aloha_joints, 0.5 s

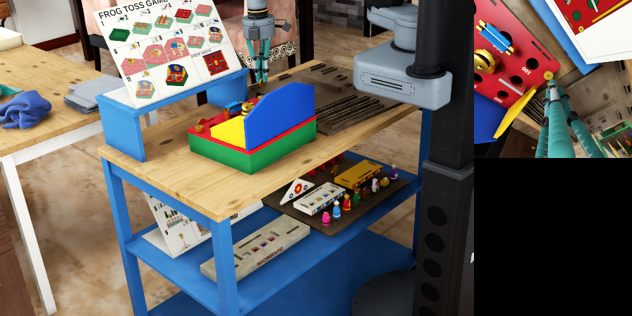R joints 20 -42 44 98 -11 44 -83, 573 92 154, -1 0 -100, 100 4 -1, 10. Torso joints 854. Base. Camera -753 1335 816, 68 -57 -46, -67 -74 -8
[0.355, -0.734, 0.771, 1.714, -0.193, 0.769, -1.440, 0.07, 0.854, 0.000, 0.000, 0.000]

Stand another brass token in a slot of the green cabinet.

[0.238, -0.672, 0.948, 1.515, -0.196, 0.785, -1.406, 0.00, 0.854, 0.000, 0.000, 0.000]
